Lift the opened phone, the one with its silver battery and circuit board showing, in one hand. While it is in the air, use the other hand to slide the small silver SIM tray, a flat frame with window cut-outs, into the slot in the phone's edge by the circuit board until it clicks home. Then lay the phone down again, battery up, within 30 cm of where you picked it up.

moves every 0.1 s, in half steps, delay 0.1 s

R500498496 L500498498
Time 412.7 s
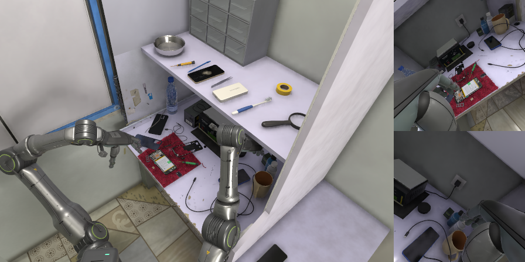C546 R550713419500600500578500563114t518487647i525624648m505625649r485625645l467623622e525721345 L428731431500600500422500437114t518513647i525376648m505376649r485375645l467377622e329712412

R496498498500498502500 L500500496496498500500
R488498499502494504500 L498502494490494497500
R480498502502490506500 L499504492480490494500
R472500504501486508500 L499506490471486492500
R463500505501482510500 L501510488463484491500
R457500507501478512500 L501510486456482492500
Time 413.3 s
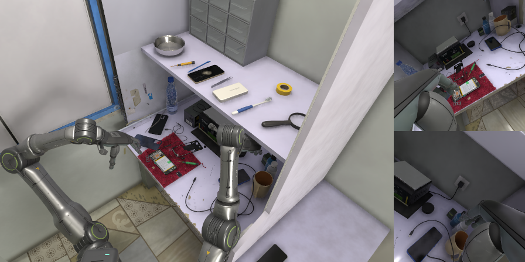C546 R548713419497600500575502566114t518487647i525624648m505625649r485625645l467623622e525721345 L428732430503600492425497434114t518513647i525376648m505376649r485375645l467377622e330716417

R451498506503474512500 L505510486454480494500
R447496506503472514500 L509510489454480496500e547566586
R446494504503472514500 L515510489452480498500e550562580
R444494501503472516500 L521510490452482500500e556562579
R444492500503472516500 L527508492452482500500e570568584
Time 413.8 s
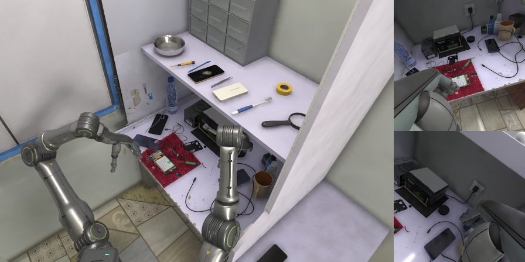C546 R538713421489599500563507577114t518487647i525624648m505625649r485625645l467623622e525721345 L430734427510593464433479428114t518513647i525376648m505375649r485375645l467377622e337729433

R442490495503470516500 L533508493452482502500e579572587
R442488493503470514500 L537506495454482504500
R443486489503470514500 L541506495451484506500
R443484487503470514500 L544506496453484506500
R443482485503470514500 L546508498453484508500
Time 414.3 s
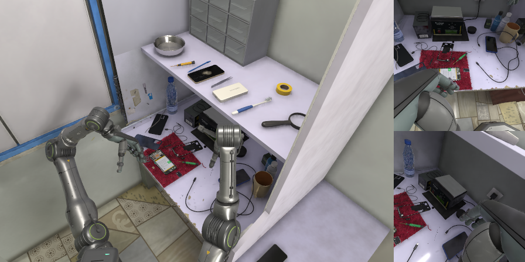C546 R527711422480598499546511588114t518487647i525624648m505625649r485625645l467623622e525720344 L436735425515576437443455431114t518513647i525376648m505375649r485375645l467377622e352741449

R443478481505470512500 L548508498453484508500
R443476479505470512500 L548508500453482510500
R444474477505470510500 L548508500453482510500
R444470475507470511500 L548508502453482512500
R444466473509470507500 L548508502453482510500
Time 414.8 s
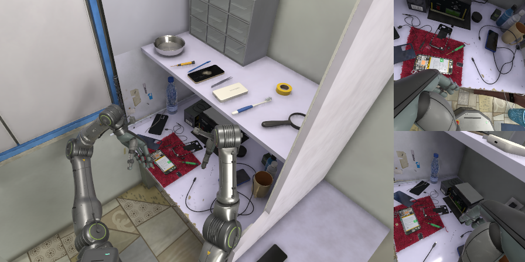C546 R515707419473596496526511596114t518487647i525624648m505625649r485625645l467623622e526719344 L446736424520554418453432443114t518513647i525376648m505375649r485375645l467377622e366752458

R446462470512472505500 L546508504453482510500
R448458470514472503500 L544510506453482510500
R450456468516474501500 L544510508455482512500
R452454468518474497500 L542510507455482512500
R454452468520476496500 L542512507455482512500
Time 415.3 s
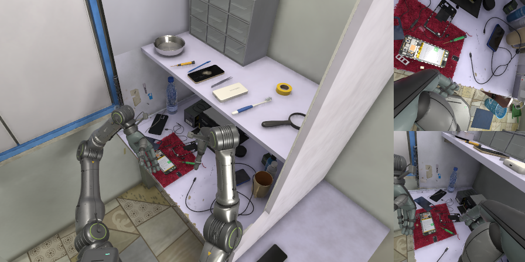C546 R505700414471596498507504600114t518487647i525624648m505625649r485625645l467623622e526718343 L455737425527528408465414463114t518513647i525376648m505375649r485375645l467377622e375762462

R458452469523480492500 L539512509453482512500
R460452469523482492500 L537512511453482512500
R462452471525484490500 L537512513453482510500
R466452473525486488500 L537514513453482510500
R466454473527488486500 L535514515453480510500
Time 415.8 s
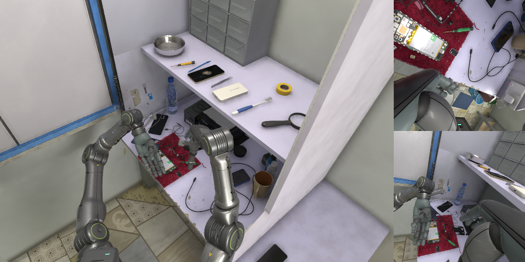C546 R497692409475596509493489599114t518487647i525624648m505625649r485625645l467623622e527716341 L463738427537501407476404489114t518513647i525376648m505375649r485375645l467377622e378772463

R468454473527490486500 L533516515453480510500
R470456474527492486500 L533518517455480510500
R472458474525492488500 L531518519453482510500
R476462474523494488500 L531518519455482510500
R478468476521494490500 L526518520457484511500
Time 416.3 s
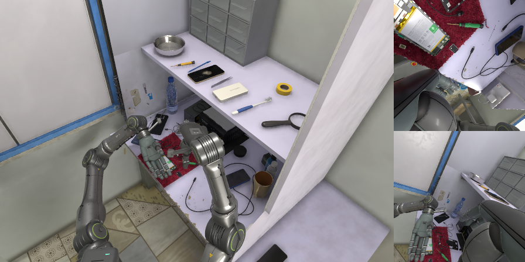C546 R491683406484596525484473595114t518487647i525624648m505625649r485625645l467623622e528714340 L471740431549476416482403517114t518513647i525376648m505375649r485375645l467377622e376781462

R482472478519496491500 L523516518463484509500
R483478483515496493500 L517514515469488508500
R489484487510498495500 L511510511477490506500
R493490491
hold
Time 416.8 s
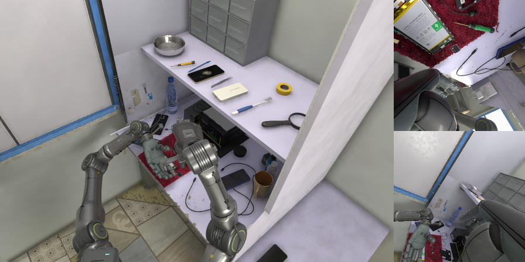C546 R488678403488593535480463591114t518487647i525624648m505625649r485625645l467623622e528714339 L475743435558460429485409539114t518513647i525376648m505375649r485375645l467377622e374787461

hold
L500498498
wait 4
R498496494 L500496494
hold
hold
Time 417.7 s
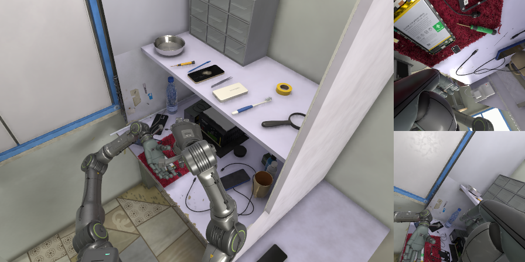C546 R488677403489593536479462590114t518487647i525624648m505625649r485625645l467623622e528713339 L476743435560459431485410541114t518513647i525376648m505375649r485375645l467377622e373788460

L498496496
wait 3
R500498496 L500496496
R500492496e502498502 L500492496e506500500
R500486496e502490502 L500484496e506492500
R500476496e500482502 L500476498e504482500
R498468496e500472502 L498466498e504474500
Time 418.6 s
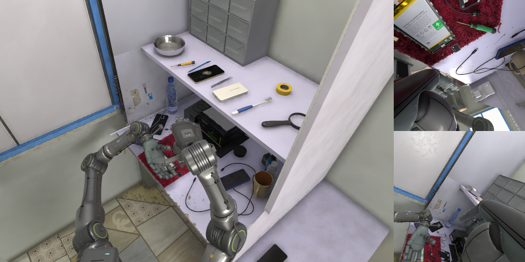C546 R488676402489592536479462590114t518487647i525624648m505625649r485625645l467623622e528712339 L476742435560459431485410541114t518513647i525376648m505375649r485375645l467377622e373787460

R500458496e500464502 L498458498e504464500
R500450496e500454502 L498450498e504456500
R500442496e500446502 L500442496e506450500
R498434496e498440500 L500434496e506444500
R498428496e496434498 L500428496e508440503
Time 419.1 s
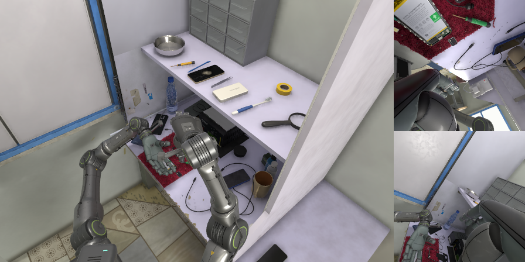C546 R488668402489592536479462590114t518487647i525624648m505625649r485625645l467623622e528705338 L476734435560459431485410541114t518513647i525376648m505375649r485375645l467377622e373779460

R498430496e496436498 L500430498e508440503
R500436496e498440500 L498434498e506444500
R500440496e500446502 L500440498e504448500
R500442498e500446502 L500442498e504448500
R500440496e500446502 L500440496e504448500
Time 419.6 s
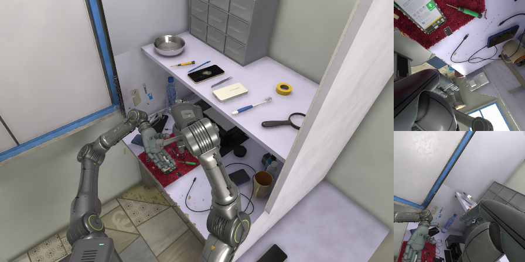C546 R488656402489593536479462590114t518487647i525624648m505625649r485625645l467623622e528692338 L476722435560459431486410541114t518513647i525376648m505375649r485375645l467377622e374767461

R500442496e500448502 L498442496e504448500
R500444496e500450502 L498444496e504450500
R498446496e500450502 L498444498e504452500
R498446496e500450502 L500446498e504452500
R498444496e500450504 L500444498e504450500
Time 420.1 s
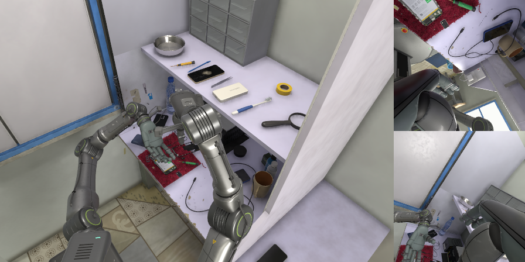C546 R488645402489593536479462590114t518487647i525624648m505625649r485625645l467623622e528681338 L476711435560459431486410541114t518513647i525376648m505375649r485375645l467377622e374757461

R498440496e500446502 L500440496e504448500
R500440496e500446502 L498440496e504448500
R500442496e500446502 L498440496e504448500
R500442496e500448502 L498442496e504448500
R500442496e500448502 L500442498e506448500
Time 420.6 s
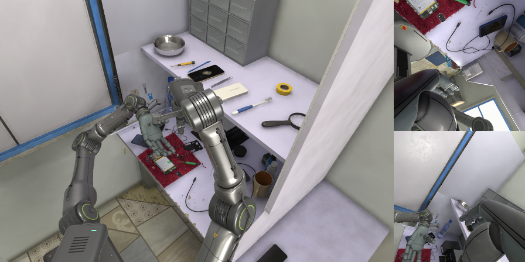C546 R488634402489593536479462590114t518487647i525624648m505625649r485625645l467623622e528670338 L476700435560459431485410541114t518513647i525376648m505375649r485375645l467377622e374746461

R500442496e500448504 L500442498e506448500
R500440496e500444502 L500438498e506446500
R498440496e500444502 L500438496e504446500
R498440496e500446504 L498440496e504446500
R498438496e498444502 L498438496e504446500
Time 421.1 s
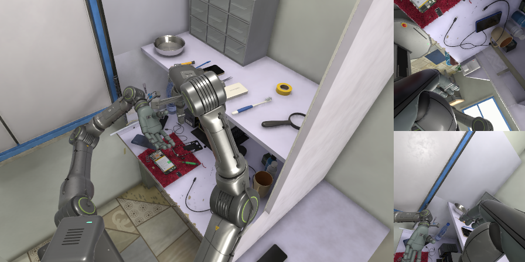C546 R488623402489593536479462590114t518487647i525624648m505625649r485625645l467623622e528659338 L476689435560459431485410541114t518513647i525376648m505375649r485375645l467377622e374735461

R500440496e500444502 L498440496e504448500
R500442496e500446502 L500440496e506448500
R500444496e502448504 L500442496e504450500
R498442496e500446504 L500442496e506448500
R498440496e500444502 L498440498e504446500
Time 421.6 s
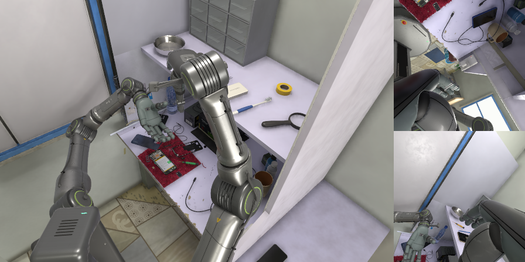C546 R488612402489593536479462590114t518487647i525624648m505625649r485625645l467623622e528648338 L476678435560459431485410541114t518513647i525376648m505375649r485375645l467377622e374724461

R498438496e498444502 L498438498e506446500
R498442496e500446502 L498442498e504448500
R500440494e500446502 L500440496e506448500
R500442494e500446502 L500442496e506448500
R500440496e500446502 L500440496e506448500
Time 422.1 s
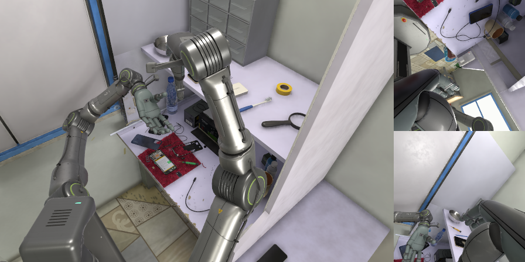C546 R487601402489593536479462590114t518487647i525624648m505625649r485625645l467623622e528637338 L476667435560459431485410541114t518513647i525376648m505375649r485375645l467377622e374712461

R500440496e500446502 L498440496e506448500
R500442496e500446502 L498440496e504448500
R498442496e500448502 L498442496e506448500
R498442496e500446502 L498442496e506448500
R498442496e500446502 L500442496e506450500
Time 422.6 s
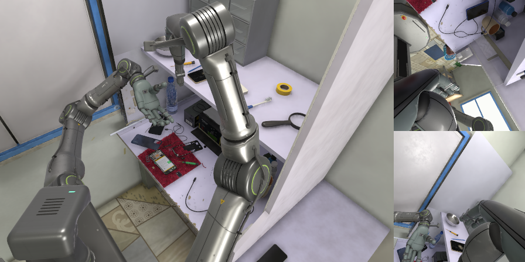C546 R488590403489593536479462590114t518487647i525624648m505625649r485625645l467623622e528626338 L476656435560459431486410541114t518513647i525376648m505375649r485375645l467377622e374701461

R498444496e500450504 L500444496e506450500
R500450494e504454506 L500448496e504452498
R500458494e505462508 L498456496e502458498
R500468496e504472506 L498466496e502468498
R500476496e502480504 L498476496e504480500
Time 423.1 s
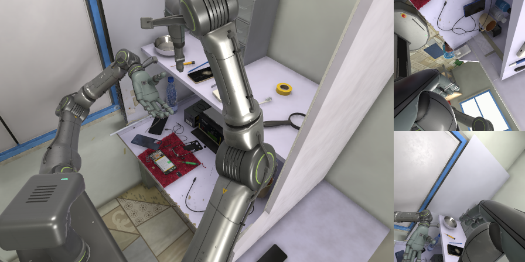C546 R488580402489592536479462590114t518487647i525624648m505625649r485625645l467623622e528616338 L476646435560459431485410541114t518513647i525376648m505375649r485375645l467377622e373691460

hold
hold
hold
hold
hold
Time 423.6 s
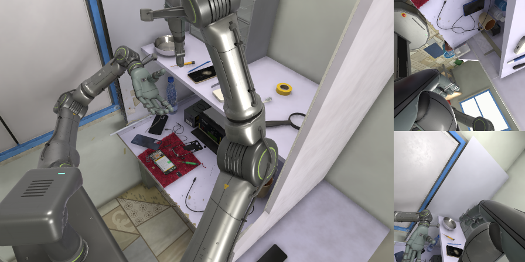C546 R488577403489593536479462590114t518487647i525624648m505625649r485625645l467623622e528613339 L476643435560459431486410541114t518513647i525376648m505375649r485375645l467377622e373688460

hold
R498494496 L500494496
hold
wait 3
E495503
E475514
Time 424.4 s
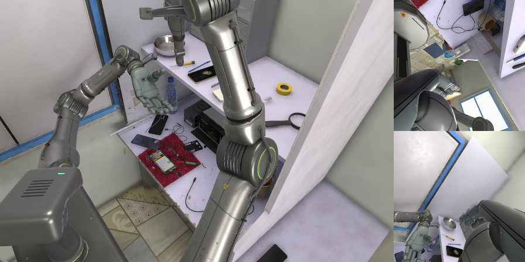C546 R488577403489593536479462590114t518487647i525624648m505625649r485625645l467623622e528613338 L476643435560459431485410541114t518513647i525376648m505375649r485375645l467377622e373688460

L498496496 E444532
E409552
E383567
E370574
E374572
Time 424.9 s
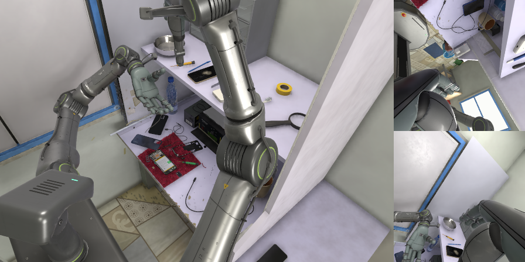C546 R488577403489593536479462590114t518487647i525624648m505625649r485625645l467623622e528613338 L476643435560459431485410541114t518513647i525376648m505375649r485375645l467377622e373688460

E393561
E427542
hold
hold
hold
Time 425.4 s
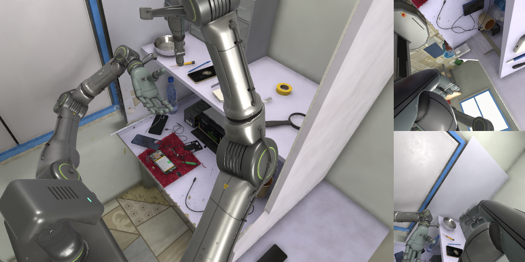C546 R488577403489593536479462590114t518487647i525624648m505625649r485625645l467623622e528613338 L476643435560459431485410541114t518513647i525376648m505375649r485375645l467377622e373688460

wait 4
Lm500502500
Li498500500m500523498r500512501l500503502
Li495500500m500552482r500549492l502526508
Li494500499m502564454r502570465l507563495
Li495500499m503546449r503559437l509572461
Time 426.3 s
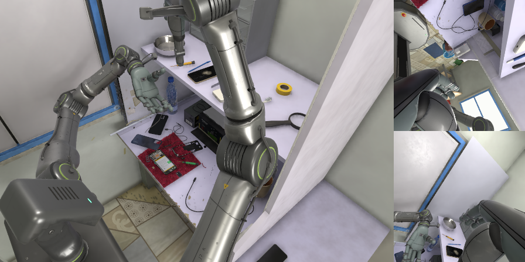C546 R488577403489593536479462590114t518487647i525624648m505625649r485625645l467623622e528613338 L476643435560459431485410541106t518513647i523376648m505403645r485394645l467385626e373688460

Lm502519464r503528449l506546446
Ll501513458
Lm500501493l499498481
Lm500500495r500500497l500498494
Lr500499495l501499497
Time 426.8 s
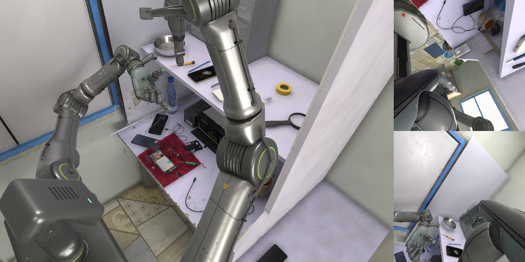C546 R488577403489593536479462590114t518487647i525624648m505625649r485625645l467623622e528613338 L476643435560459431485410541083t518513647i518376647m507448592r488453584l474454574e373688460

hold
hold
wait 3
Rm500498500
Ri497500500m500477498r500488501l500497501
Ri495500500m500448482r500451492l502474508
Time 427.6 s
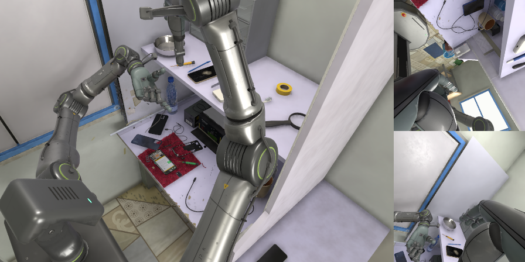C546 R488577403489593536479462590114t518487647i525624648m505623649r485625645l467623622e528613338 L476643435560459431485410541083t518513647i518376647m507448589r488452579l475453571e373688460

Ri494500499m502436454r502430465l507437495
Rm503454449r503441437l509428462
Rm502481464r503473445l506454446
Rl501487457
Rm500499493l500500484
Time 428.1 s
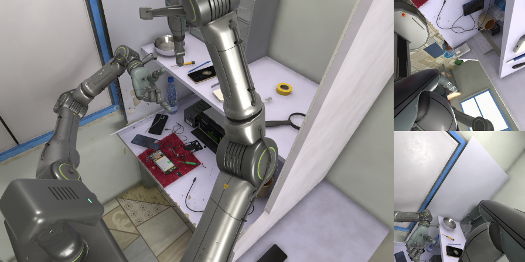C546 R488577403489592536479462590081t518487647i519619649m507552595r488548583l475544583e528613338 L476643435560459431485410541083t518513647i518376647m507448589r488452579l475453571e373688460

Rm500500495r500500498l500502495
Rl500501496
Rl500501497
Rl501500498
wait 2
R497506497501498499500t500507501i499498500 L504506501493498501500t500497501i500510502
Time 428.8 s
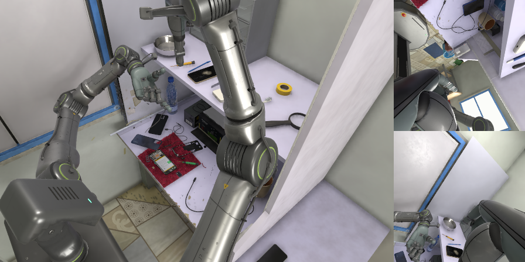C546 R488577403489593536479462590081t518487647i519619649m507552589r488548579l475546571e528613338 L476643435560459431485410541083t518513647i518376647m507448589r488452579l475453571e373688460

R494516500501494499500t500510501i499495500 L508516506484494504500t500493501i500513502
R491528506503492497500t500512501i500493500 L514528514473490507500t500490501i500514501
R489538508503490497500t500511500i500496498 L518536522465486506500t500490500i500512500
R486546511501488496500t500511500 L519544526457484508500t500490500i500511499
R484552510501484496500t500511500i500496499 L519550529455482511500t500490500i500511494
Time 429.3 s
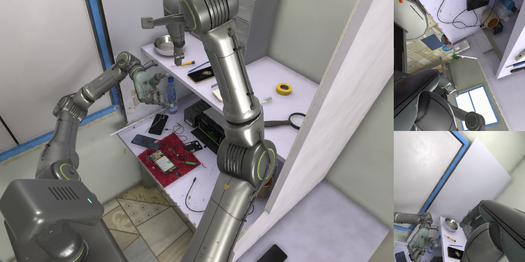C546 R486581404489592537475461589060t518502648i518609650m507552589r488548579l475546571e529617340 L479647438564452441486416553062t518501648i518395649m507448589r488452579l475453571e372692459

R481558510504482496500t500511500i500493500 L518552527453480512500t500489500i500510488
R480564508504480496500t500510500i500490500 L515552527452480511500t500490496i501509484
R477568505506480497500t500510500i500490500 L515552527452478511500t500489489i502509487
R476572504506480497500t500509500i500490500 L512552527452478511500t500490484i501509493
R476572501509480497500t500509500i500489500 L509552527452478511500t501491484i501510497
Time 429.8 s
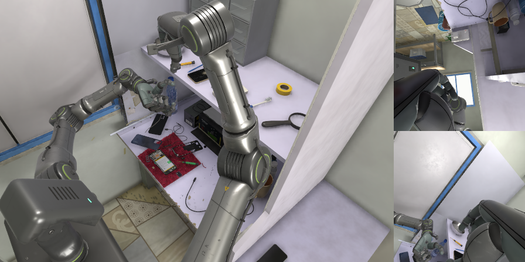C546 R483593407487592538464460584038t518518648i518597649m507552589r488548579l475546571e530628346 L483656446574442467483436575035t519483641i520412631m507448589r488452579l475453571e366702455

R475572497509478497500t500509500i500489500 L505550526452480511500t501492490i501509499
R476570493510478499500t500509500i500489500 L504550524452480511500t501491496i501510500
R478572488510476499500t500510500i500489500 L502550525452480511500t501491499i501505500
R480572483511476500500t500510500i500489500 L500550525453478512500i501505500
R482572478514476500500i500492500 L498550527453478512500t501494500i501504500
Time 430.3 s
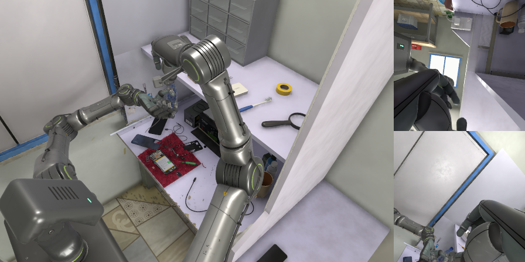C546 R478607407483589542451455575016t518533648i518580650m507552589r488548579l475546571e531646351 L484666453581442497475461589015t520469628i521425630m507448589r488452579l475453571e359711449

R492570474516480502500t501510497i501489497m500500498r500500498l500500499 L495550527453478512500t500493500i500504500
R505568470516482502500t500500499i500498500m500499500r500500499l500501500 L494550525452478511500t500498500i500501500
R522564468516486502500t500501500i500498500m500499500l501500500 L492550527452478511500t500496497i501507497m500500498r500500498l500500498
R534560467516490502500t500509497i501490497m500500499r500500499l500500499 L491550525452478511500t500502500i500501500m501500500r500500499l500500499
R544554465516494502500t500498501i499500500m500501500r500500501l500499500 L490550527453478512500t500498500m500500501
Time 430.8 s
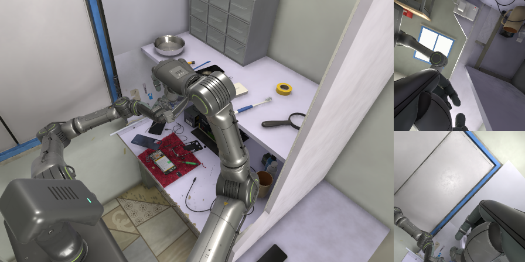C546 R478621403477584549443448563004t518539647i519572649m507551588r488548578l475547571e532665352 L484677460584452527464488592005t520462627i522431629m507448587r488453578l475453570e352716444

R551550467514498500500t499499501i499502501 L488550525453478512500t501499500i499500500m500500501
R556546468513500499500t501506498i501494498m500500499r500501500l501500499 L487550527453478512500t501490496i501509495m500500497r500499498l501500498
R557544470513502499500t500499501i500501501m500500501r500501500l501501500 L485550525452478511500t500499500i500499500m499500500r500500501l500500501
R560542470511504497500t500498501 L483552525452478511500t500499501i500498501m500500501r500500501
R560542470510504499500m500500501r500500501l500500501 L483552525452478511500i499494503
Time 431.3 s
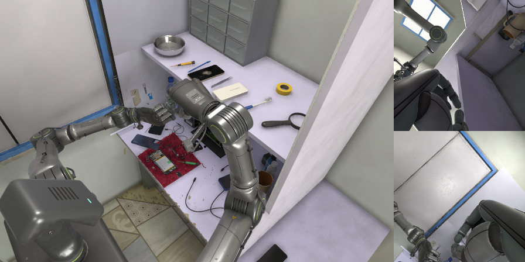C546 R488630397476579557443442557000t519544647i519567648m507552588r488548578l475547570e539681347 L482688467581472552450514586000t521458626i522433628m507448587r488452578l475453570e346719438

R560542470509506497500 L481554524453476512500t500500501
R556540471507506499500 L481550524456478512500
R541532477 L483540517464482509500
R529522484501504499500 L486526511476488507500
R517514489501502499500 L489514505484492504500
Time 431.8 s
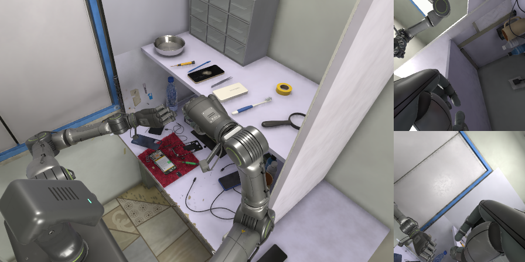C546 R499638393479576562444439556003t518540648i519570649m507552589r488548579l475546571e547692340 L479699473574495567438533571003t521459628i522429630m508448589r488452579l474453571e342721435

R511510492501502499500 L490510504489494503500
R510508490 L490508501491496503500
R510508490501502499500 L490508501491496503500
R511508492 L490506501491496503500
R511508492 L491504503492494500500
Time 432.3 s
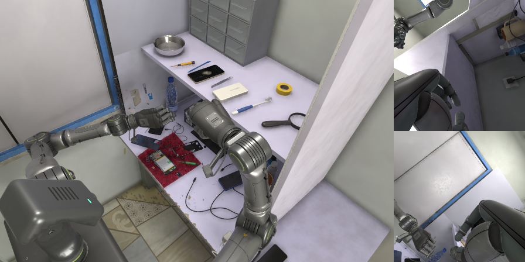C546 R501640392481575563444439556003t518540648i519570649m507552589r488548579l475546571e549694338 L477702474571502570434537566003t521459628i522429630m508448589r488452579l474453571e341721434

R511508492 L494506503492494500500
R510508490500502500500 L494508503490496501500
R517518486503504500500 L490522504483492505500
R530528482503506500500 L484532510472488508500
R541542477503506500500 L479546515462482512500
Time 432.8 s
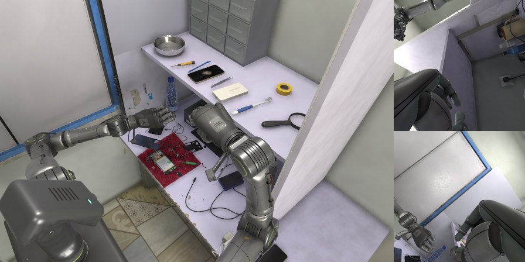C546 R504643391482575563445439557003t518540648i519570649m507552589r488548579l475546571e550697336 L476705476568509572431541560003t521459628i522429630m508448589r488452579l474453571e340721433

R547550474501506499500 L476552518456478512500
R546554472501506499500 L473556518455478513500
R543556472500508500500 L471558516453476512500
R539560471500508500500 L470560515453476512500
R536560471499508501500 L471560514453476512500
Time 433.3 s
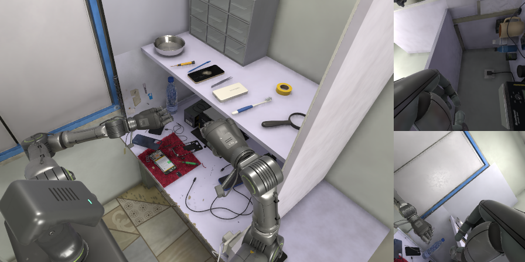C546 R512653386485574565448438558003t518540648i519570649m507552589r488548579l475546571e554707328 L472717480556536575421550536003t521459628i522429630m508448589r488452579l474453571e338720432

R534562469 L471560514453476512500
R532564469499506501500 L470558512453476512500
R527566471500506503500 L469558511455476513500
R523568472499506504500 L469558511455474513500
R520568472499506504500 L467558509455474513500
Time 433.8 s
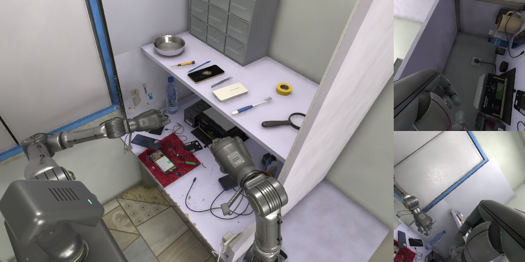C546 R519665381487574566451438561003t518540648i519570649m507552589r488548579l475546571e556720318 L465731483541562567413550507003t521459628i522429630m508448589r488452579l474453571e338720432

R517570472497504506500 L469558508455474513500
R516570473497504506500 L467556507455474513500
R513570473497504508500 L467554504453474512500
R510570473497506508500 L467554504455474513500
R508572473497506511500 L466554505456472512500
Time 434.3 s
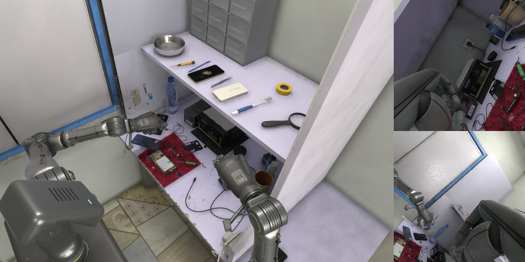C546 R522679377486575565456437563003t518540648i519570649m507552589r488548579l475546571e552734309 L459743484525583550411540478003t521459628i522429630m508448589r488452579l474453571e339720433

R505572476497508511500 L466556505456472512500
R503572477497508511500 L466556508456470512500
R500568477497506511500 L467560509456470512500
R499564479497506511500 L467562509457470513500
R500556480497506511500 L469570502459472512500
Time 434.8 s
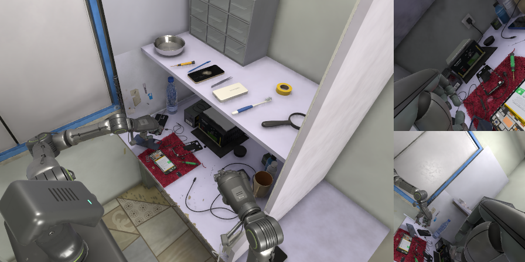C546 R523693373483575564464435566003t518540648i519570649m507552589r488548579l475546571e544748300 L451756485510596526416522451003t521459628i522429630m508448589r488452579l474453571e342722434

R499550482496506510500e448544467 L470576495460474511500
R499540484497506508500e455536471 L476578487466480511500
R497532486498504507500 L482572478472486508500
R497524489 L489554480
L495530486491496503500
